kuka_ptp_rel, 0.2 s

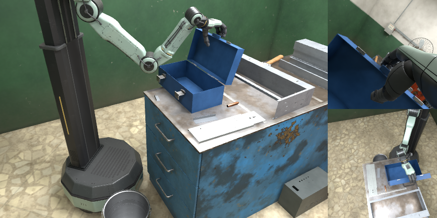R joints -16 40 105 35 -93 -23, 670 319 1115, 20 32 -93, 49 78 38, 80, tips 19 7 149, 27 105 150, 5 106 150, -16 106 145. Torso joints 597. Camera 848 -1235 1642, -24 80 -55, 96 30 0

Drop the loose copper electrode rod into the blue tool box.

PTP_REL {A1 -0.65, A2 1.20, A3 -2.28, A4 -0.77, A5 0.96, A6 0.00}
GRIP(79.8)
SET_index({index_x 0.0, index_y 1.4, index_z 0.0})
